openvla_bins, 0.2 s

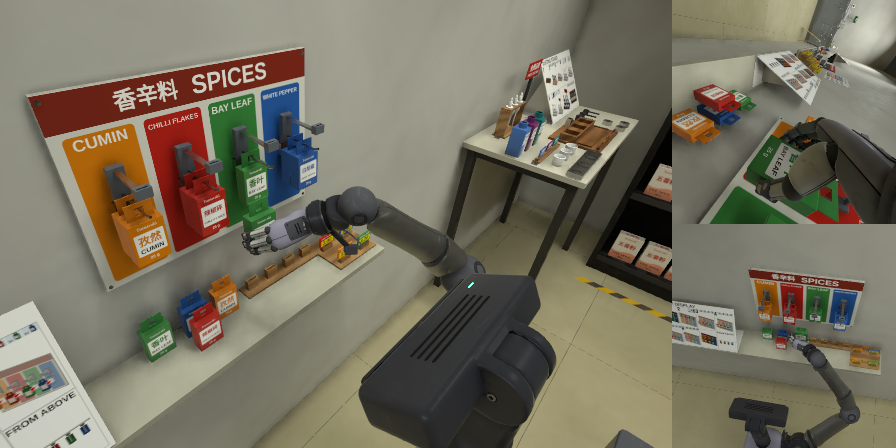R -139 29 765, -66 6 75, -68 40 -62, 54, tips 12 6 104, 18 73 105, 4 73 106, -11 73 102. Base. Camera 1522, 4 -81 -58

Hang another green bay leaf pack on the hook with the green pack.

145 103 130 128 128 128 123 128 128 128 128 128 128 128 128 128 128 128 128 128 128 128
